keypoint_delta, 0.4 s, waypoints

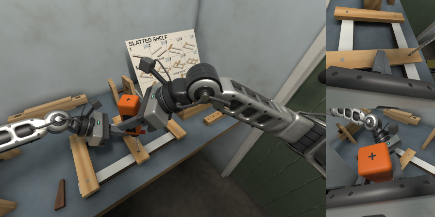R -96 258 244, -82 57 10, 12 -1 99, 42. L -136 407 313, 78 57 26, 32 0 -95, 0. Base. Camera 458, 0 67 74, 100 0 0

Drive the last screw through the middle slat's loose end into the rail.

R499508501506503540497503460 L500503500499502500499502500 B500500500
